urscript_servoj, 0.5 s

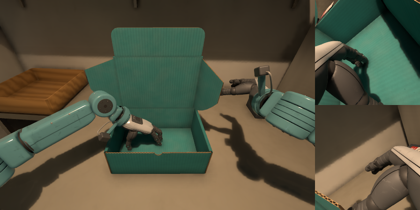R joints 68 56 -51 128 17 -75 140, 600 -221 222, 74 56 -37, 60 -80 0, 82, tips 15 1 125, 21 95 127, 4 100 125. L joints 76 28 -66 87 84 -65 -27, 539 50 16, 1 -1 -100, -22 98 -2, 96, tips 16 5 123, 22 -106 124, 4 -106 125. Torso joints 243. Base. Head 0 36. Camera 180 -1 452, 81 0 -58, 0 -100 0
servoj([1.1858, 0.9733, -0.8986, 2.2378, 0.2952, -1.3154, 2.4521]) # right
rq_move(38) # right
set_thumb([0.015, 0.001, 0.125]) # right
set_index([0.021, 0.095, 0.127]) # right
set_middle([0.004, 0.100, 0.125]) # right
servoj([1.3189, 0.4967, -1.1549, 1.5269, 1.4605, -1.1372, -0.4769]) # left
rq_move(1) # left
set_thumb([0.016, 0.005, 0.123]) # left
set_index([0.022, -0.106, 0.124]) # left
set_middle([0.004, -0.106, 0.125]) # left
set_torso([0.243])
set_base([0.000, 0.000, 0.0000])
set_head([-0.0011, 0.6215])

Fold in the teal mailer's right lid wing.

servoj([1.2171, 0.9854, -0.9103, 2.0786, 0.5685, -0.8834, 2.1702]) # right
rq_move(56) # right
set_thumb([0.015, 0.007, 0.125]) # right
set_index([0.021, 0.104, 0.125]) # right
set_middle([0.004, 0.090, 0.125]) # right
servoj([1.2954, 0.4950, -1.1698, 1.5027, 1.4532, -1.1301, -0.4931]) # left
rq_move(0) # left
set_thumb([0.019, 0.007, 0.123]) # left
set_index([0.021, -0.105, 0.124]) # left
set_middle([0.003, -0.107, 0.126]) # left
set_torso([0.242])
set_base([0.000, 0.000, 0.0003])
set_head([-0.0009, 0.6237])
